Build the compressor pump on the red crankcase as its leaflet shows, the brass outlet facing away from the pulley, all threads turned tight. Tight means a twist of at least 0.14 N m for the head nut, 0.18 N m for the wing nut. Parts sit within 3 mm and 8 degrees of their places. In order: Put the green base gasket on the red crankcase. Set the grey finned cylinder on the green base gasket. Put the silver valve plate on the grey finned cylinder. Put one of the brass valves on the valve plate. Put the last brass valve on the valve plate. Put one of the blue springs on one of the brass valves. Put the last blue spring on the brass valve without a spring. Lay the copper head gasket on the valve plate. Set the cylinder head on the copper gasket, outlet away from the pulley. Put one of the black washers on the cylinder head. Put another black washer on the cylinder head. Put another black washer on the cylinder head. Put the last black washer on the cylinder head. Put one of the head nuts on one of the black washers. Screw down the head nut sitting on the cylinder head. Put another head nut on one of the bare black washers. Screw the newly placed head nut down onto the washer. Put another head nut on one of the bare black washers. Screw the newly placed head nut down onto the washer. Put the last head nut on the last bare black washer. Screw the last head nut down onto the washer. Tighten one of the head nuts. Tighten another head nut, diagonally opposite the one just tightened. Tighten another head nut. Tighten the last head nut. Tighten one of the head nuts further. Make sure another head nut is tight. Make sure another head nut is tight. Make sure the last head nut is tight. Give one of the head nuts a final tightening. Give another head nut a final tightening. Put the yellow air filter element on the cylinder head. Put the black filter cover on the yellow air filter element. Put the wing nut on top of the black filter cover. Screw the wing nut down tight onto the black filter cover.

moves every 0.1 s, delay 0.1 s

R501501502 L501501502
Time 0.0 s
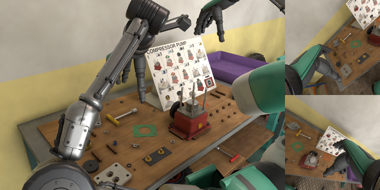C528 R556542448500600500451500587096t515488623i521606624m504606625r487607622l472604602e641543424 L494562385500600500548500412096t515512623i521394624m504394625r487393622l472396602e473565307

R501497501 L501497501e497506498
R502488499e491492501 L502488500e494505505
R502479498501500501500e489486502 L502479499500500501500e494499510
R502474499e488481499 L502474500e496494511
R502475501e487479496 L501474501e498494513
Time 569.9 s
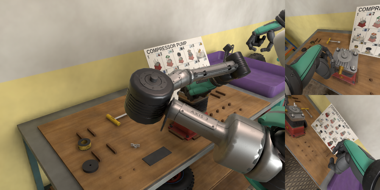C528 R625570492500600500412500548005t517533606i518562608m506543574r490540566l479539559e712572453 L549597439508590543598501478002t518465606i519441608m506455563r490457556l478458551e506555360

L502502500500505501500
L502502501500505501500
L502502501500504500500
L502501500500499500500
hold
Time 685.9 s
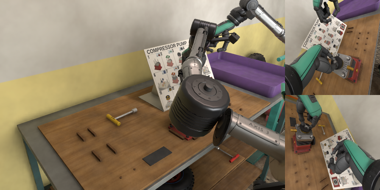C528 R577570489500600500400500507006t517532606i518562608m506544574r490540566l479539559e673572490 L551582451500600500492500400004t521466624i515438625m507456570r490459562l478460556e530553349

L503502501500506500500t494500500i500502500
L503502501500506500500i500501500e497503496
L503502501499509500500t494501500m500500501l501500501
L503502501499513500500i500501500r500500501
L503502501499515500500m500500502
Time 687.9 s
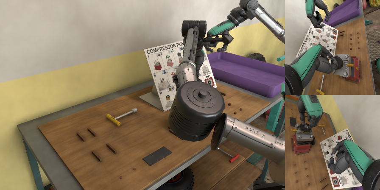C528 R578570490500600500400500507006t517532606i518562608m506544574r490540566l479539559e673572490 L552582451500600501474501404004t520467624i515438626m506456572r490459564l478460559e530557350

L503502500499481501500r500500501
L502501500500480501500e500487488
L502501500500480500500
L501500500500482500500t499499500i500502499m500500501
L501501501500484500500t499500500i500500499
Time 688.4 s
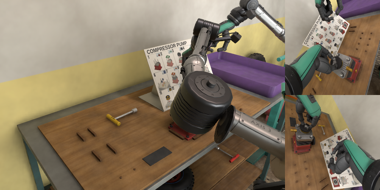C528 R578570490500600500400500507006t517532606i518562608m506544574r490540566l479539559e673571490 L552582450500600499507499400005t516468624i515438625m506456573r490459565l478460559e531550348

L501500501500488501500t500501500i500499500m500500502r500501501l500501501
L502501501500492501500m500500501
L502501501500496500500
hold
hold
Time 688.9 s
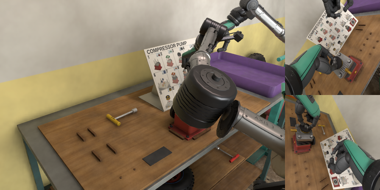C528 R578570490500600500400500507006t517532606i518562608m506544574r490540566l479539559e673572490 L552582450500600499520499402007t515469624i515437625m506457574r490460566l478461560e532548348

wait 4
L502495501
L502489501
L502480500e502491494
L502476500
L501478500
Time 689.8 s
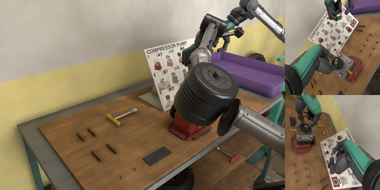C528 R578570490500600500400500507006t517532606i518562608m506544574r490540566l479539559e673572490 L552576450500600499520499402007t515469624i515437625m506457574r490460566l478461560e534544348

L502485501
L502493501
L502498501
hold
hold
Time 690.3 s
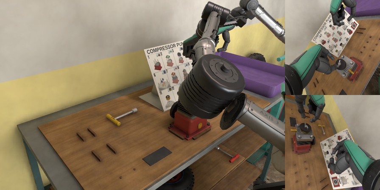C528 R578570490500600500400500507006t517532606i518562608m506544574r490540566l479539559e673572490 L552571450500600499520499402007t515469624i515437625m506457574r490460566l478461560e535543349

L499501495t500506500i500494500
L495501487t500512500i500488500
L489500473t500516500i500484500
L484500461t500518500i500483500
L480500451t500518500i500483500e484510446
L479500447500499500500t500518500i500483500e487512441
